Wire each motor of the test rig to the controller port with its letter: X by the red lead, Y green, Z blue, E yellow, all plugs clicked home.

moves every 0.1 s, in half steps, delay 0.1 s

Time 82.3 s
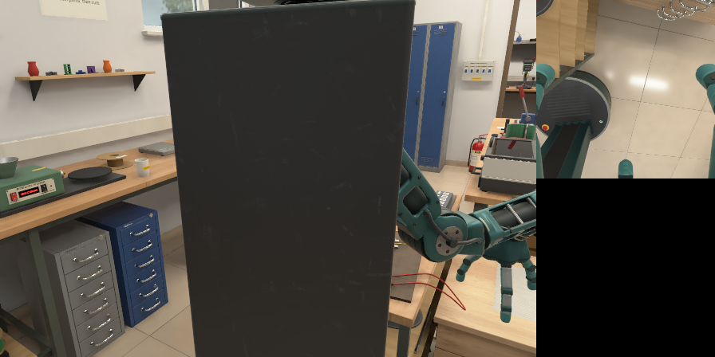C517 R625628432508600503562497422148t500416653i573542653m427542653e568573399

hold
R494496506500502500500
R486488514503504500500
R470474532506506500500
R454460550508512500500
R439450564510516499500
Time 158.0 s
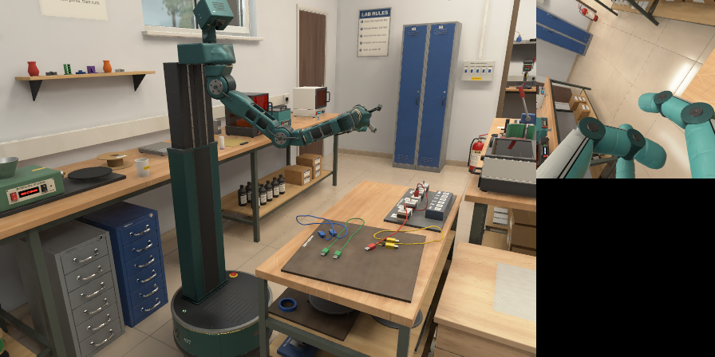C517 R610575673554549569471587460034t500527612i521512653m479512652e513578645

R500502494 B498499506
hold
hold
hold
hold
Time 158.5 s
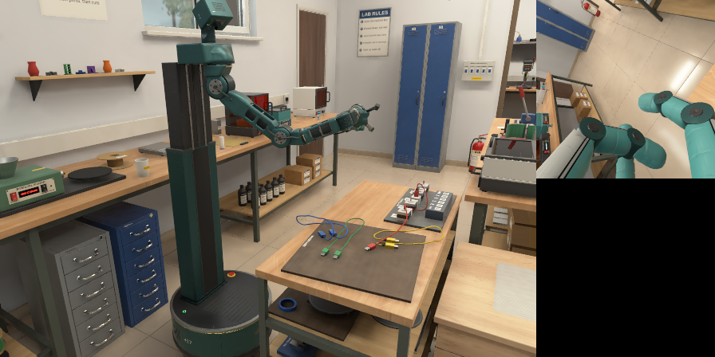C517 R610575678552549570471587460034t500527612i521512653m479512652e513579647

hold
hold
hold
B502500500
B510500500
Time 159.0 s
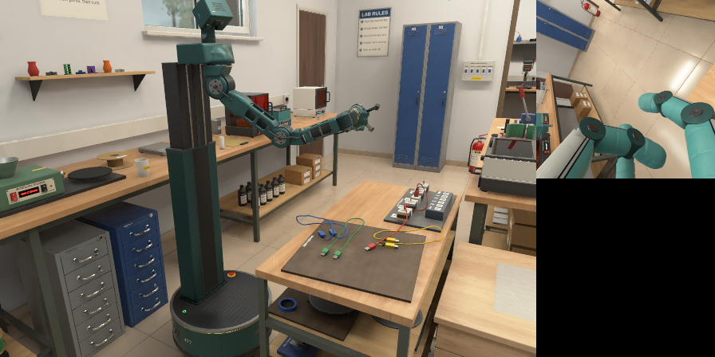C517 R610575678552549569471587460034t500527612i521512653m479512652e513579647

B522500500
B535500500
B546500502
B555500502
B562500501
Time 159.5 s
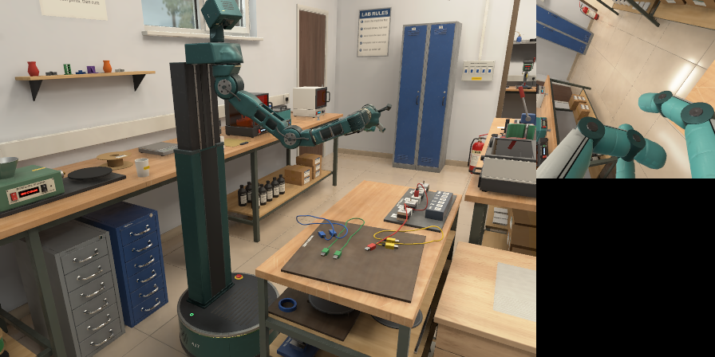C517 R622575668553549569471587460034t500527612i521512653m479512652e523579640

B567500500
B569500499
B569500498
B566500498
B561500498
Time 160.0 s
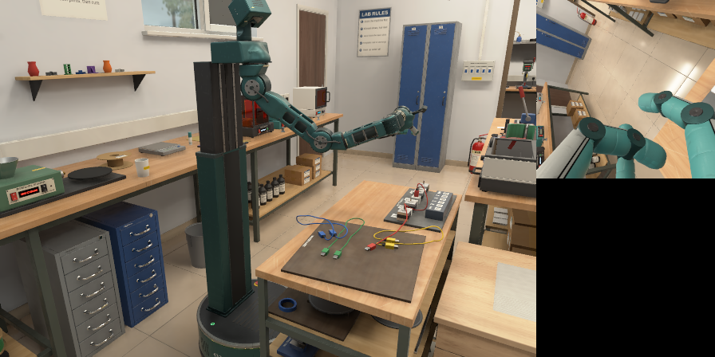C517 R654575647553549569471587460034t500527612i521512653m479512652e557579618

B554500499
B545500499
B533500499
B520500499
B508500499
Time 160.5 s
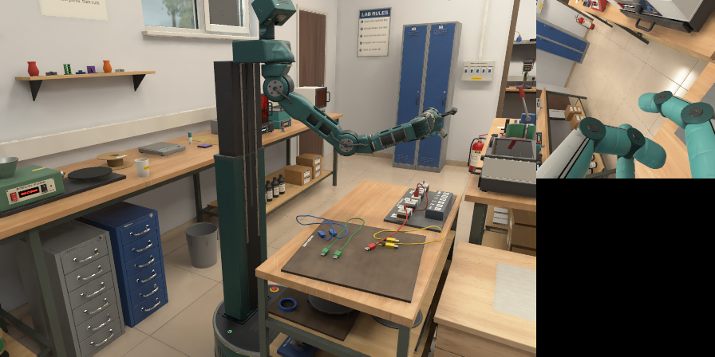C517 R672576635553549569470587460034t500527612i521512653m479512652e573579607

hold
hold
hold
hold
hold
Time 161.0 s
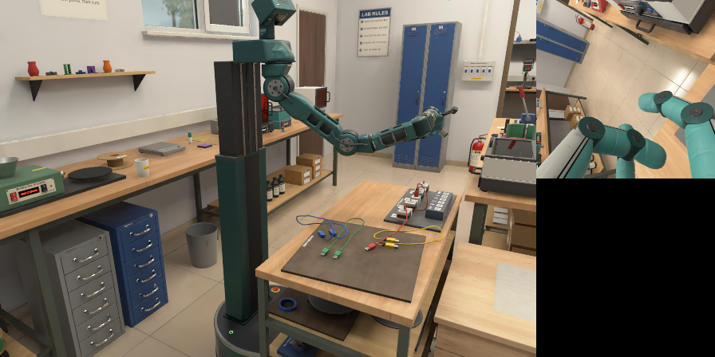C517 R672575635553549569471587460034t500527612i521512653m479512652e574579606

hold
hold
R497500500499500499500
R490504490493502496500
R479510475485504493500
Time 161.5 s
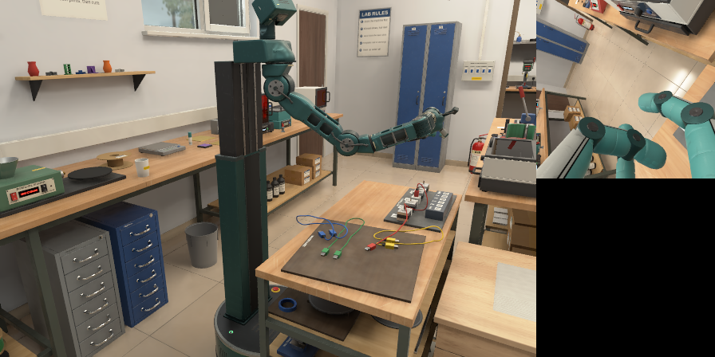C517 R671576634554550568472587459034t500527612i521512653m479512652e574579606

R462520454473510487500
R445528436461514482500
R431534425452518482500
R427534420449520485500
R427538418452522490500
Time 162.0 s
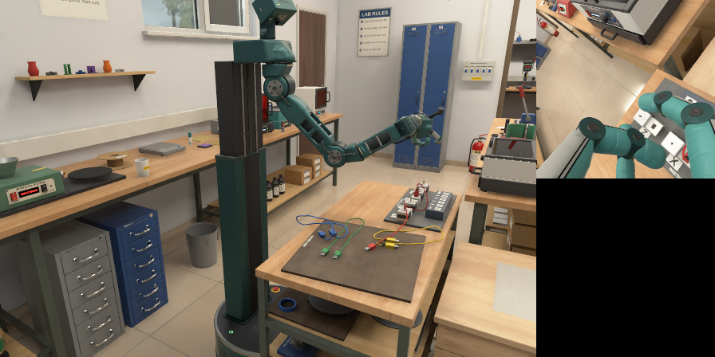C517 R660582620568559544476574438034t500527612i521512653m479512652e563589604

R429540416453522495500
R431540416455524502500
R430538418457524505500
R429538416460526510500
R429540416463526513500
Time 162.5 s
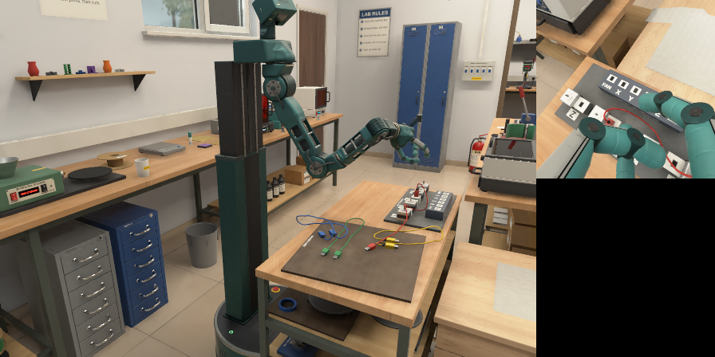C517 R640593595573568500460543419034t500527612i521512653m479512652e545602605

R433538418464526518500
R434540416467526520500
R433538415470526523500
R431540416472526526500
R431538416475526529500
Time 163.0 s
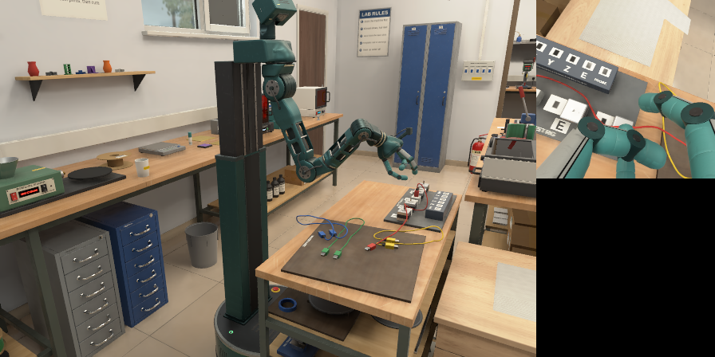C517 R622603572557574465437511423034t500527612i521512653m479512652e536605606

R434538416478526532500
R436538415482526534500
R436538415484526535500
R434538414486526538500
R434538414489528544500
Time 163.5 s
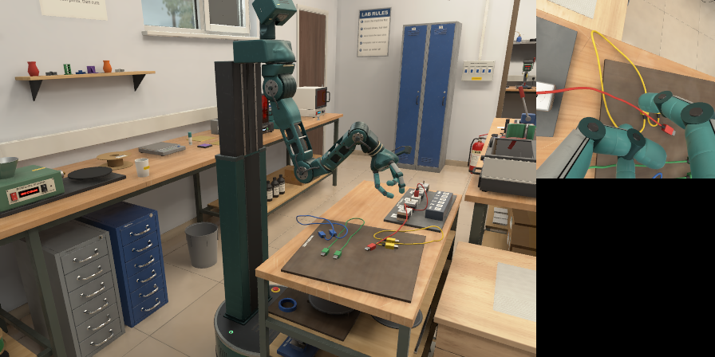C517 R604613549523579443423479439034t500527612i521512653m479512652e536605603

R434538414493526548500
R436540415497526549500
R438542415504524554500
R444546421513522560500
R456546437520516556500
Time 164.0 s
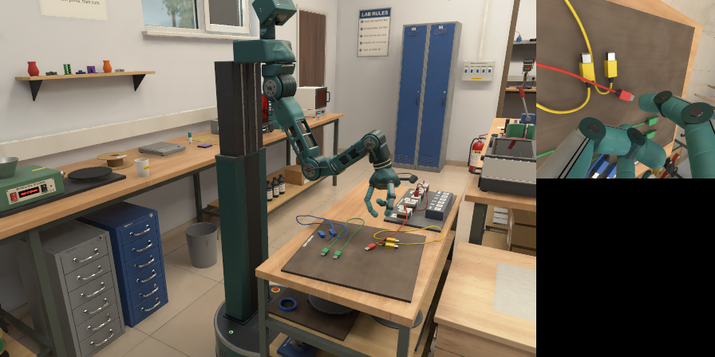C517 R588623529479579442428447454034t500527612i521512653m479512652e542600596

R470544457524510543500
R484532477521506527500
R490520490515504516500
R499510499507500507500
hold
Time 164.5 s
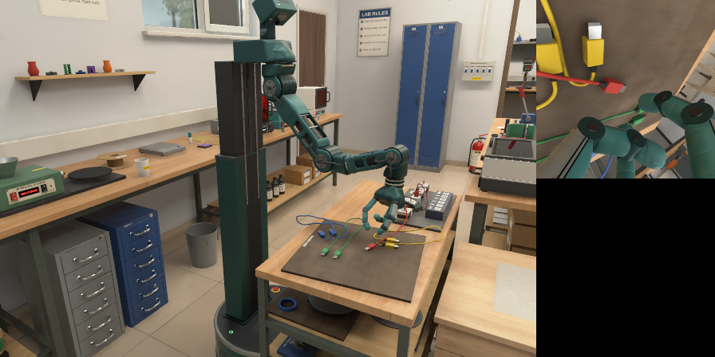C517 R581631522452577457442436450034t500527612i521512653m479512652e552588583

R501500501500500500500
hold
hold
R500510500
R499522499
R497536497501502499500
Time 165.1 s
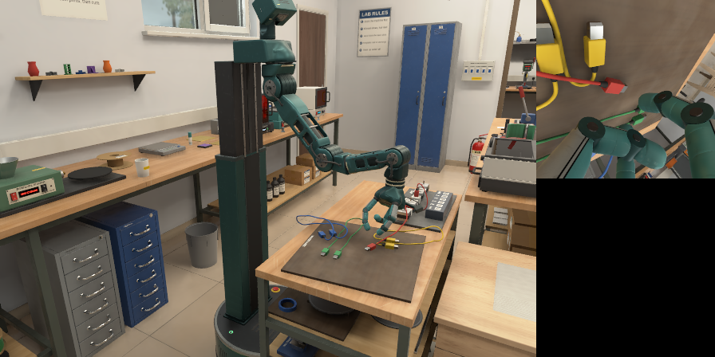C517 R581632522452576457443436450034t500528612i521512653m479512652e552587583

R499542496
R499544496
R497540497
R497528497499502499500
R499518499
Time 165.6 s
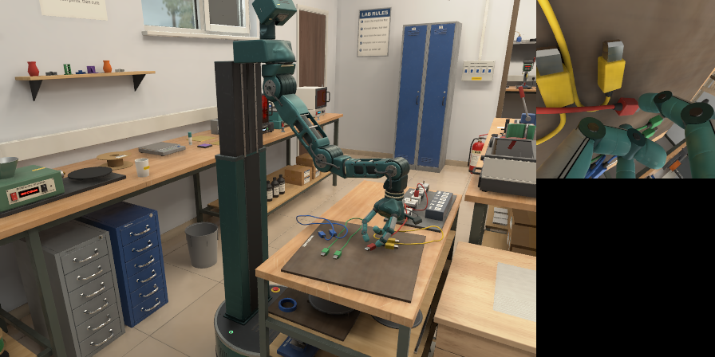C517 R580642521451577459442436450034t500527612i521512653m479512652e551588582

hold
hold
hold
hold
hold
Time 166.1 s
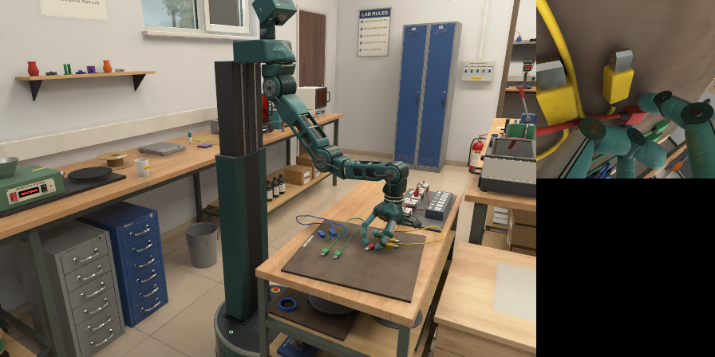C517 R580644521452577459441436451034t500528611i521512653m479512652e551588583

Ri490494500m509495501
Ri486492495m513492496
Ri485491494m515492495
Ri483490490m517490490
Ri483490490m517490490
hold
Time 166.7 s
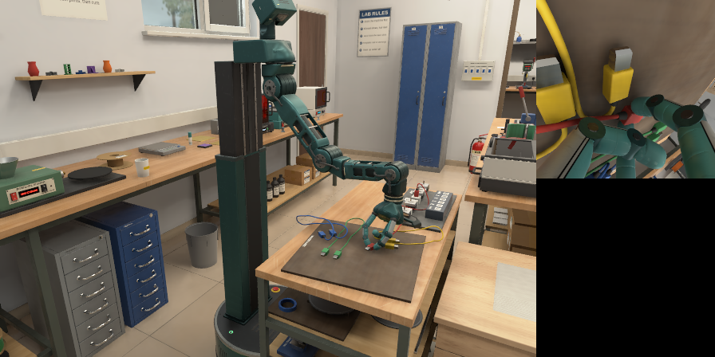C517 R580644521452577459441436451023t500527612i513508652m485509652e551588583

hold
hold
hold
hold
hold
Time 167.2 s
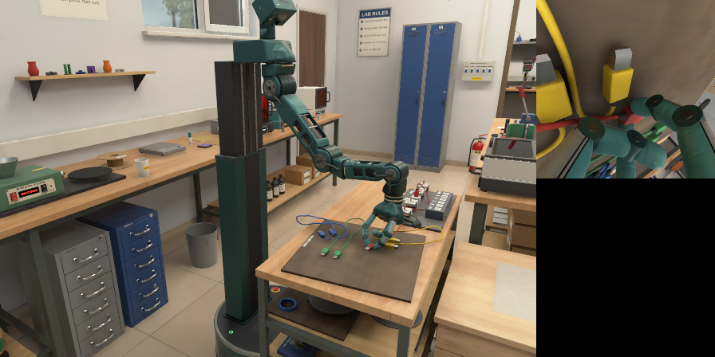C517 R580644521452577458441436451023t500528612i513508652m485508652e551588583

hold
hold
R500488500
R504474504501498499500
R524456516506496489500
R546446531512494478500
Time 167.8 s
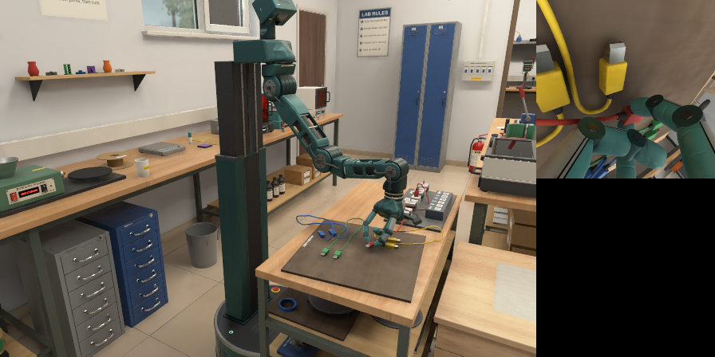C517 R582640522454579459440439449023t500527612i513508652m485509652e551588583

R565448545514490468500
R576458554515488464500
R583466559515488464500
R588466557516488462500
R586468559516488462500
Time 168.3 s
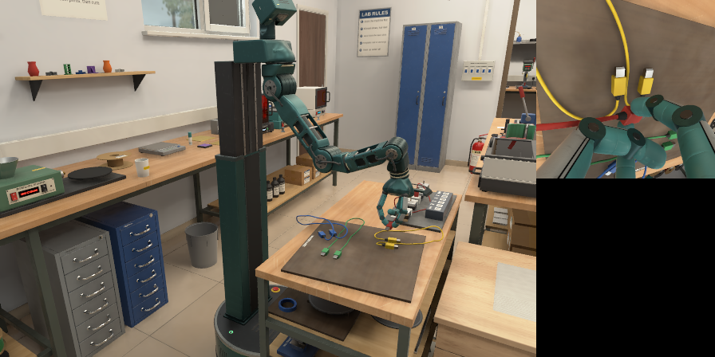C517 R602629536485593467431466436023t500527612i513508652m485509652e552589585

R586468559514488462500
R586470559512488461500
R586470559512488461500
R583470559512488461500
R583470559512488461500
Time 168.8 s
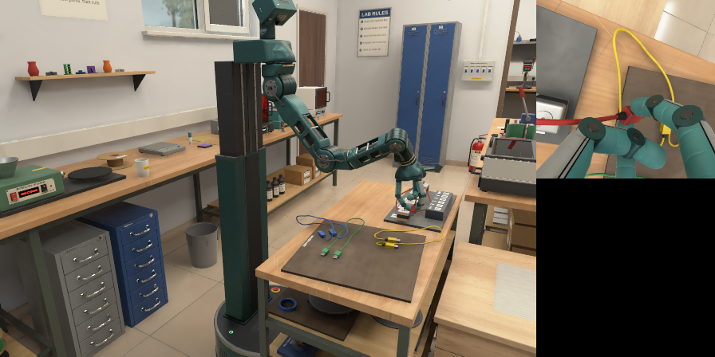C517 R623622550516596477432494427023t500527612i513508652m485509652e554590588

R582472557511488462500
R578472553509488463500
R567476547508490468500
R554482537505492473500
R538488525503494480500
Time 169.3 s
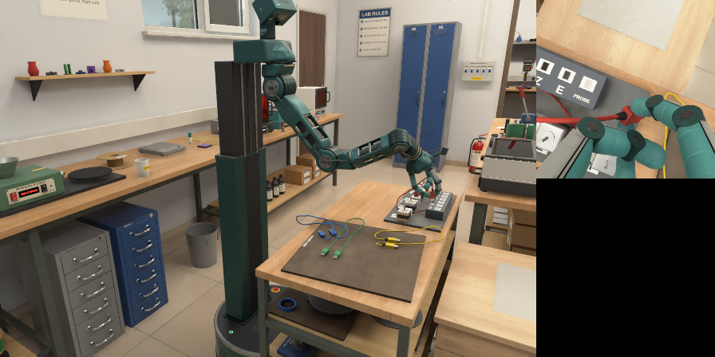C517 R643615563546588488441520422023t500527612i513508652m485509652e555591592

R524492516502496487500
R510496507
hold
hold
hold
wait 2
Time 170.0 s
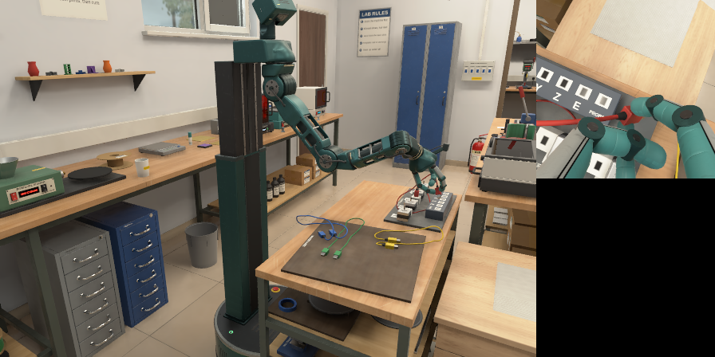C517 R648613567553584490445526421023t500527612i513508652m485509652e556591593

Re503506497
R500498500e504512496
Re504514496
Re506514494
Re506516494
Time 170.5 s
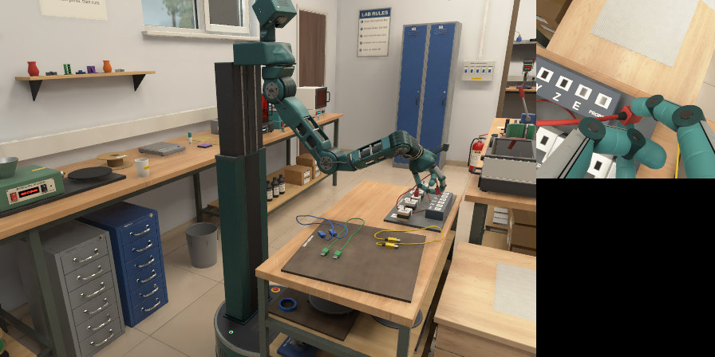C517 R648613566553584490445526421023t500527612i513508652m485509652e557593592

Re507520496
Re509520495
Re510522493
Re512524492
Re512526492
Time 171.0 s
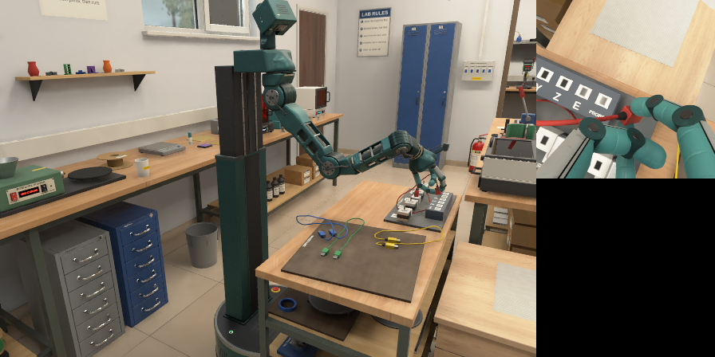C517 R648613567553584490445526421023t500527612i513508652m485509652e559599591

Re513526490
Re513524490
Re513524490
Re513524490
Re514524489
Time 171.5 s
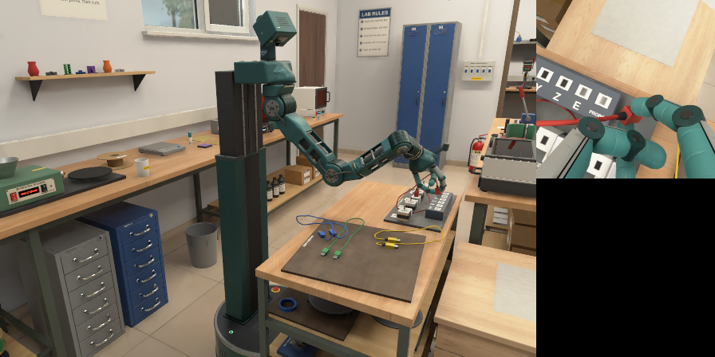C517 R648613567553584490445526421023t500527612i513508652m485509652e562606589

Re514524489
Re514522489
Re514522489
Re514520489
Re514520489
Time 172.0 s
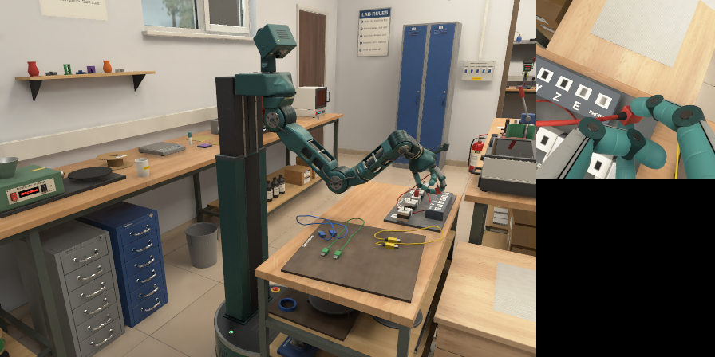C517 R648613566553584490445526421023t500527612i513508652m485509652e565610587

Re514518489
Re514518489
Re514518489
Re514518489
Re514516489
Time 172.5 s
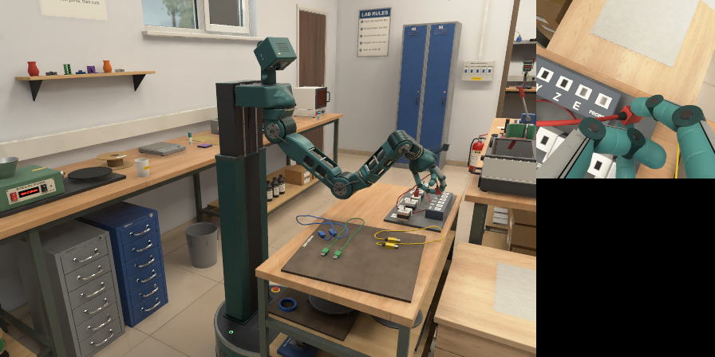C517 R648613567553584490445526421023t500527612i513508652m485509652e569615584

Re514516489
Re514516489
Re514516489
Re513512490
Re510510493
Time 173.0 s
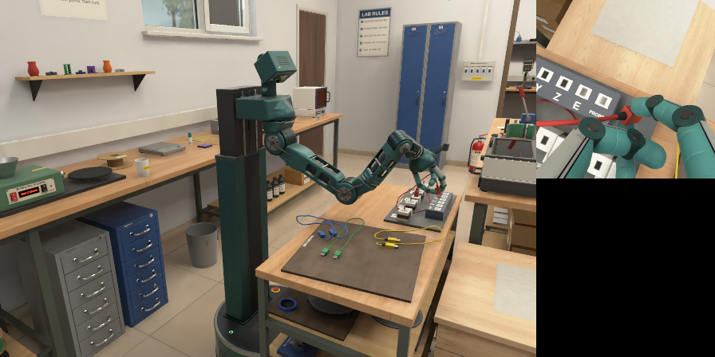C517 R648613567553584490445526421023t500527612i513508652m485509652e573620581

Re509508495
R500502500e506508494
Re506508494
Re504506496
Re504504496
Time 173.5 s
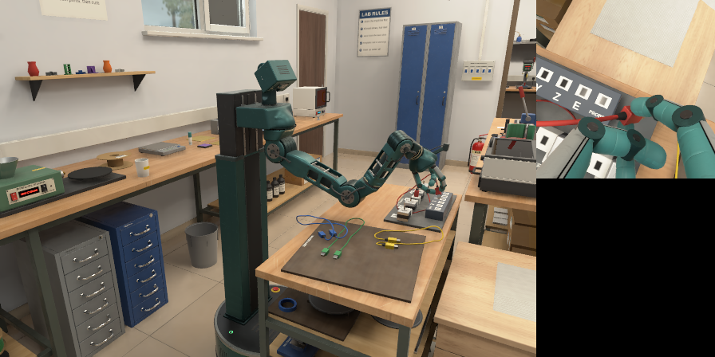C517 R648613567553584490445526421023t500528612i513508652m485509652e575622580

hold
Re501504499
hold
hold
hold
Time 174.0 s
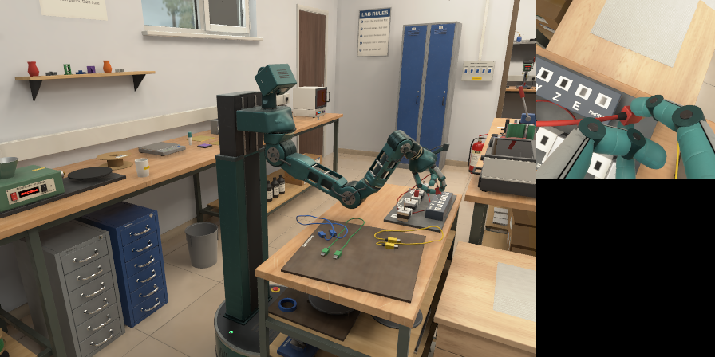C517 R648613567553584490445526421023t500527612i513508652m485509652e575622580

hold
hold
R507500510506498500500
R518498524513494502500
R534496548524490502500
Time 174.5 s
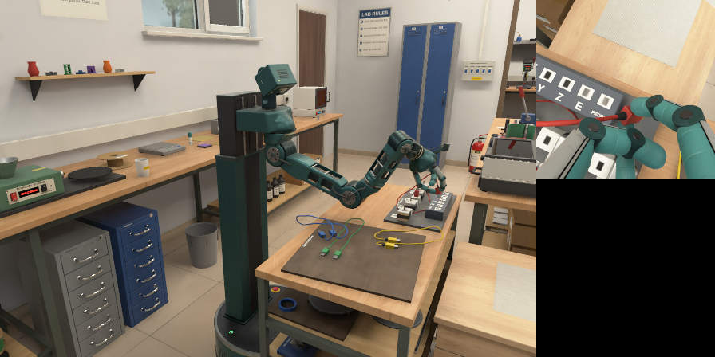C517 R648613568553585493446528421023t500527612i513508652m485509652e575622580

R548496568534486504500
R557494581541482505500
R561494588545480504500
R564494591545480501500
R563496589547480500500
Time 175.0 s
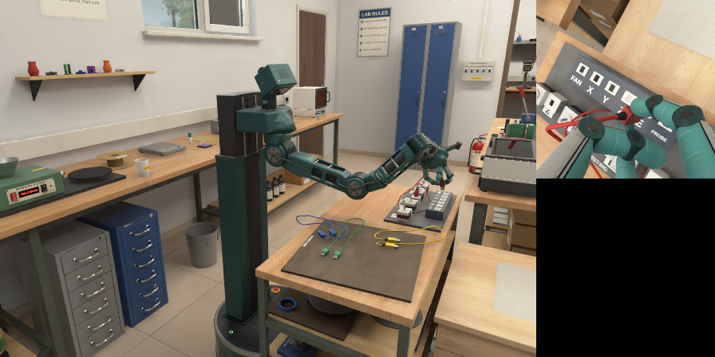C517 R663612590547582532456553428023t500527612i513508652m485509652e582613584

R560508586547482500500
R555522575542484498500
R536544549533488497500
R518554522520492498500
R504550504510498499500
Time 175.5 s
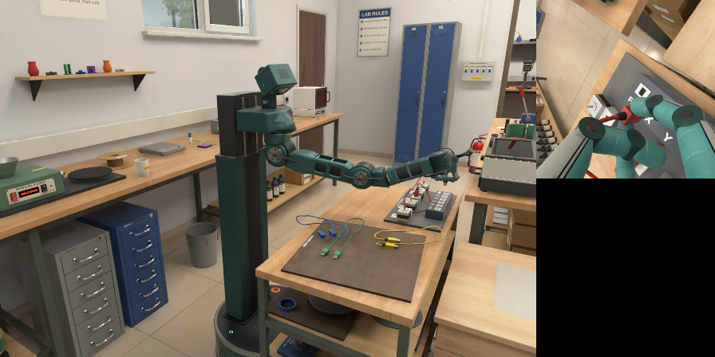C517 R674619607541567562464574443023t500527612i513508652m485509652e586607588

R500530500
R500516500
hold
R500500500
hold
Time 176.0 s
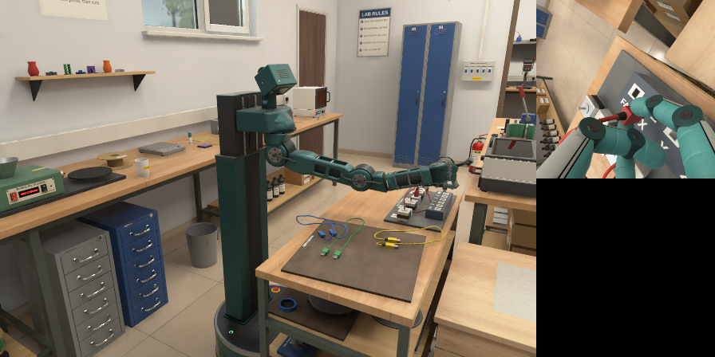C517 R674623607541566563465575444023t500527612i513508652m485509652e585609589

hold
R503508497501500501500
R504514496503498503500
R504514496
R503510497500500503500
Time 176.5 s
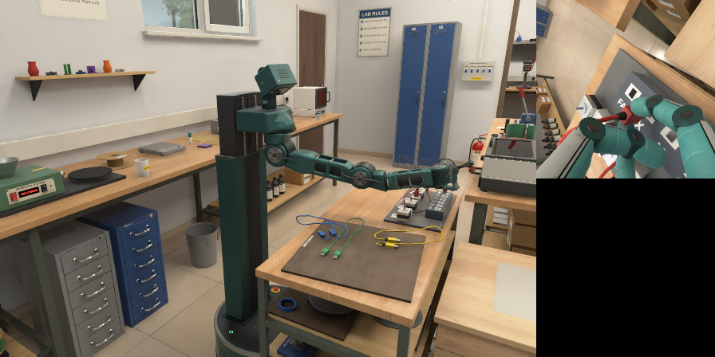C517 R675624606540566564464575445023t500527612i513508652m485509652e586606588

R500512500
R500512500
R500514500
R501512499
R500512500
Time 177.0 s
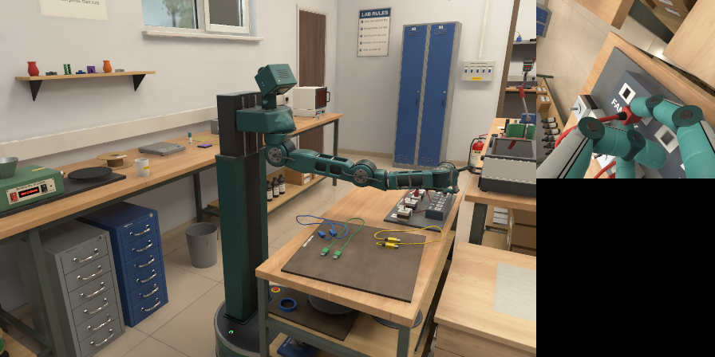C517 R675628606539566564463575445023t500527612i513507652m485509652e586604588

R500512500
R501512501
hold
R501510501
hold
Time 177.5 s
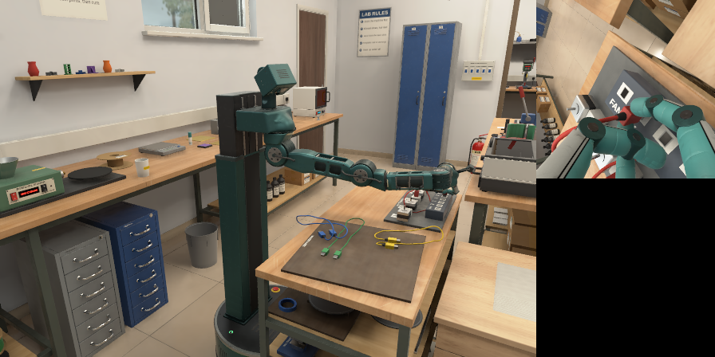C517 R675628606540566564464575445023t500527612i513507651m485508652e586604588

hold
R501512501500500500500
R501518501
R503524503
R503528503
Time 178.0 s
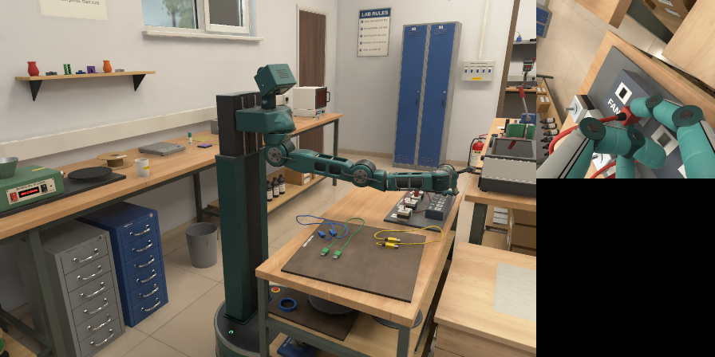C517 R675630606540566564464575445023t500527612i513507651m485508652e586604588

R504530504
R504532504e504488502
hold
hold
R503516503
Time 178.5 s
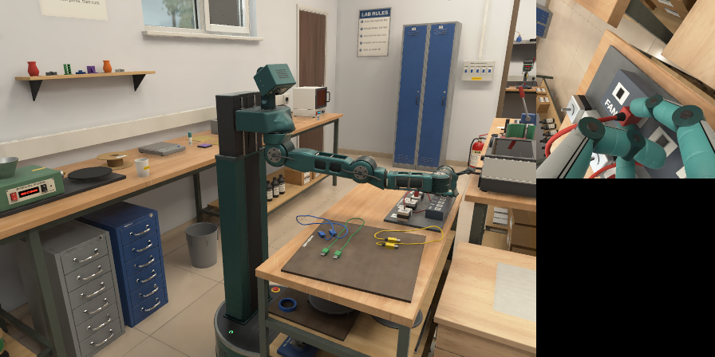C517 R675631606541566564464575445022t500527612i512507651m485508652e586601588

R503510500e499516501
R501504499e497522500
R500500500e499524499
R500498500
R500496500
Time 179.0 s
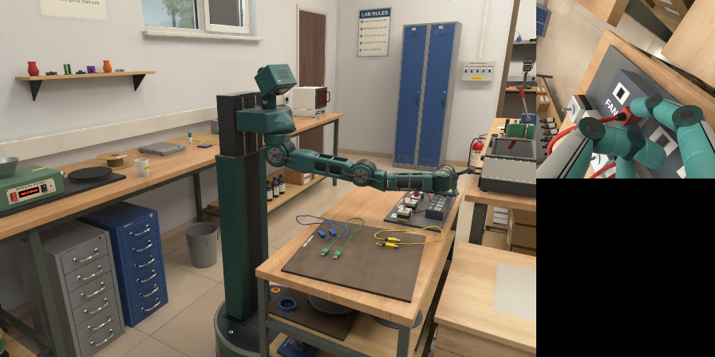C517 R675631606539566564463575445023t500527612i513507651m485509652e586605588

hold
R500496500
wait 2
Ri508505499m492505500
Rm491505499
Ri508505498m492505498
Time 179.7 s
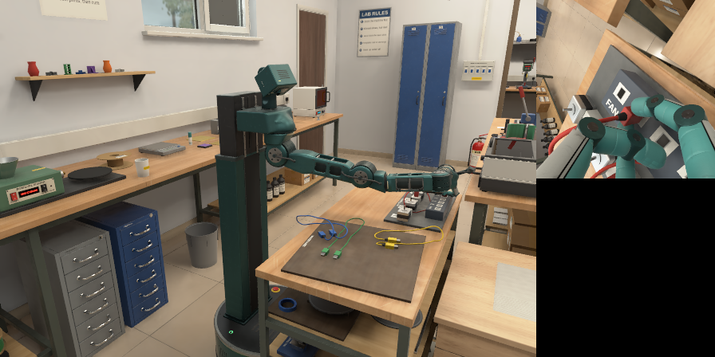C517 R675630606540566564463575445027t500527612i515509650m482510652e586605588

Ri508505500m495503499
Ri503502502m500500501
Ri500500503m503499502
Ri498499502
R500500500i497499501
